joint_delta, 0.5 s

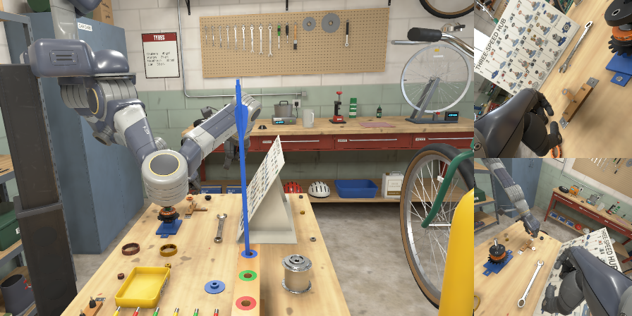R joints 82 61 -73 103 97 -88 -30, 382 -263 1098, -20 16 -97, 61 80 0, 21, tips 17 22 107, 17 72 108, 6 44 74, -10 40 66, -21 39 59. L joints 55 50 -118 105 18 -44 20, 413 54 904, 21 9 -97, -59 81 -5, 4, tips 18 -32 106, 18 -59 107, 6 -43 74, -10 -40 65, -21 -39 59. Torso joints 710. Base. Camera -156 -1100 1393, 55 79 -26, 82 -58 -3

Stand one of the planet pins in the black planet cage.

R500500500500500500500499t500500500i500500500m500500500r500500500l501501500 L478463504468468502507502t500501501i499498501m500500501r499500500l500500501 B500500500
